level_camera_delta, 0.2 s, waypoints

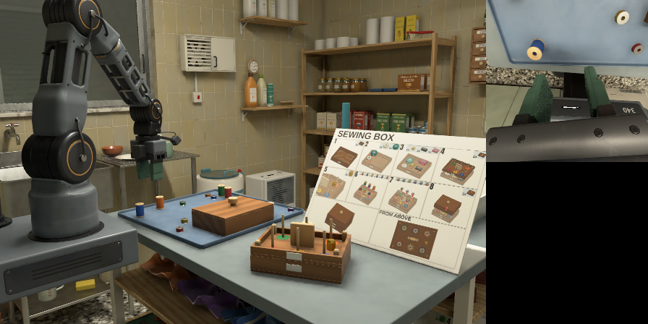R -278 241 1211, 0 100 -1, 84 -1 -55, 42. Base. Camera 381, 0 17 99, 100 2 0

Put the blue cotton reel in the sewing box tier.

R467531524501501500500 B500500500
